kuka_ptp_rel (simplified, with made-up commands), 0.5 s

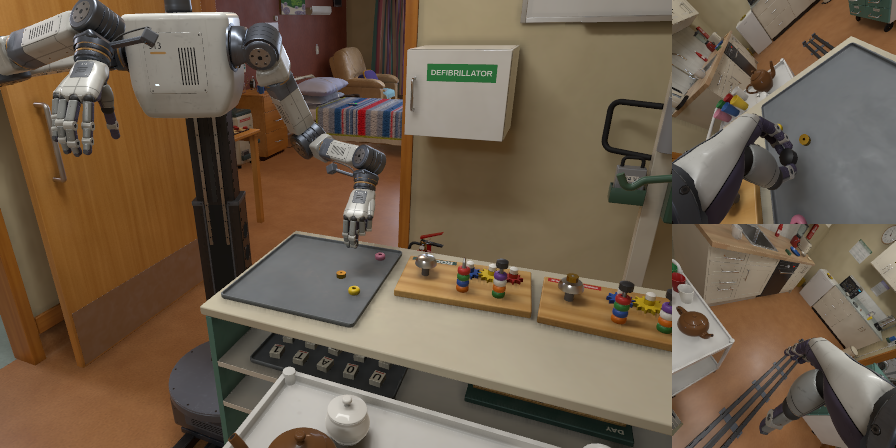R joints 88 13 -76 86 -128 90 -112, 624 21 448, 0 0 -100, 100 0 0, 96, tips 15 -12 123, 21 106 124, 4 106 125, -13 107 122, -28 104 102. L joints -29 15 43 107 59 -70 -53, 283 473 91, 0 -1 -100, -97 26 0, 20, tips 15 -29 125, 24 -64 125, 6 -64 125, -10 -42 57, -22 -41 51. Torso joints 914. Base. Camera 1474 485 640, -92 -5 -39, -4 100 -2

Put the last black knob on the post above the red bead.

L: PTP_REL {A1 9.13, A2 2.19, A3 3.52, A4 -4.49, A5 -12.19, A6 0.96, A7 17.79}
L: GRIP(5.6)
